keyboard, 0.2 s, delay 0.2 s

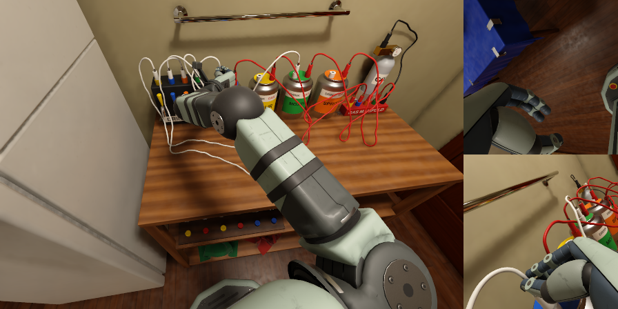R -36 334 673, -26 10 96, 97 0 26, 2, tips 16 30 105, 19 43 106, 2 45 106, -8 35 49. L -419 332 -220, 77 63 4, 44 -58 68, 26, tips 13 -20 104, 20 -59 105, 5 -59 105, -8 -34 56. Base. Head -27 50. Camera 583, 0 77 64, 100 0 0

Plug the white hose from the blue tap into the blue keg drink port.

R> r1 s1 z25 thumb -1 -8 0 index 0 10 0 middle 1 7 0 ring 0 0 1 L> s1
